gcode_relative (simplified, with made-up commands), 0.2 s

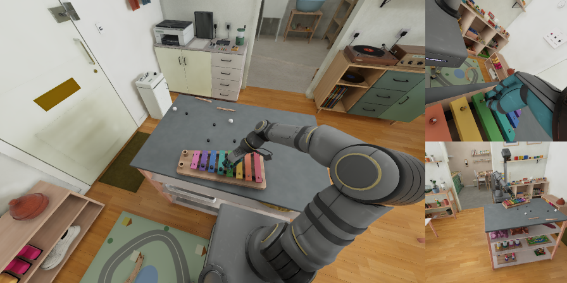R 333 165 97, -5 8 -100, -56 82 10, 7, tips 13 30 105, 18 49 105, 3 52 105. Base. Head 15 52. Camera 29 161 664, 59 17 -79, 26 -97 -1

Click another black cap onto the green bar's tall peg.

G91 G1 X-3.6 Y-0.6 Z-5.8 A1.1 B0.7 C1.3 S0.0
